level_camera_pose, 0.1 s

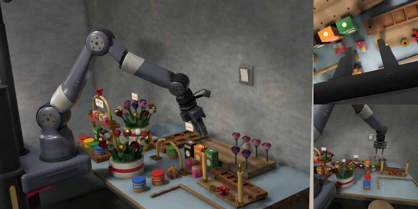R 141 522 1552, 35 91 21, 43 4 -90, 44. Base. Camera 1557, -2 25 97, 100 7 0
R535630638535591521543504410044 B500500500

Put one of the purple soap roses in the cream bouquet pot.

R548632636539589522545503411044
